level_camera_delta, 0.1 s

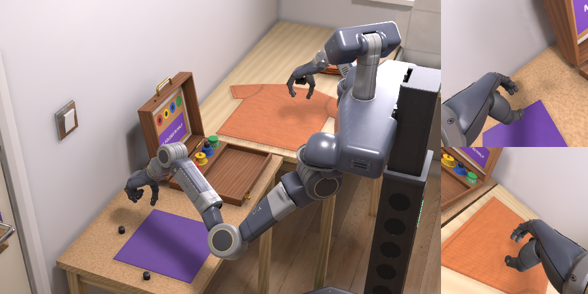R 296 1117 2066, 0 100 0, -92 0 40, 40, tips 15 19 124, 24 74 125, 6 75 125, -10 40 66, -22 39 60. L -240 1201 1540, -1 100 0, 92 1 -40, 42, tips 15 -19 124, 23 -75 126, 6 -75 126, -10 -40 66, -21 -39 59. Base. Camera 2030, 0 55 84, 100 0 0

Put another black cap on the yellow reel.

R500500500500500500501t500500500i500500500m500500500r500500500l500499500 L466508461500500499499t500500500m500500500r500500500l500500500
